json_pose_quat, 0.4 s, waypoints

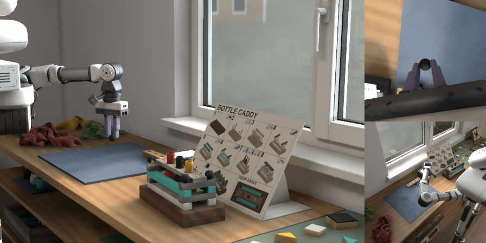R 607 50 142, -1 1 -100, -44 90 1, 24. Base. Camera -251 -1673 538, 55 82 -18, 83 -56 0
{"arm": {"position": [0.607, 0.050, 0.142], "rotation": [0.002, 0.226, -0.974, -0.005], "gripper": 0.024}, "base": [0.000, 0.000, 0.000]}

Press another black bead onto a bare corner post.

{"arm": {"position": [0.619, -0.097, 0.164], "rotation": [0.002, 0.113, -0.994, -0.003], "gripper": 0.000}}
